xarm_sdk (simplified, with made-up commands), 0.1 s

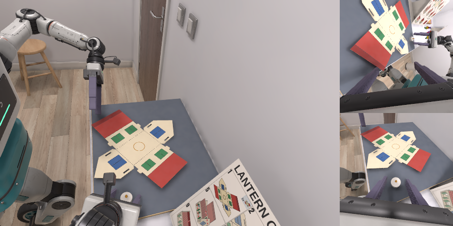R 431 -148 50, 27 58 -77, 91 -42 0, 67. L 346 197 111, -6 -76 -64, -5 -64 77, 128. Camera 412 -449 679, 26 70 -67, 96 -24 13
right.set_servo_cartesian([430.7, -148.3, 50.2, 179.9, -40.0, 65.2])
right.set_gripper_position(445)
left.set_servo_cartesian([346.2, 197.3, 111.1, 130.0, 0.1, -4.7])
left.set_gripper_position(850)

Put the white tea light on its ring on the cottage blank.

right.set_servo_cartesian([432.5, -144.4, 33.1, 179.9, -40.0, 65.2])
left.set_servo_cartesian([346.3, 197.3, 111.1, 130.0, 0.1, -4.7])
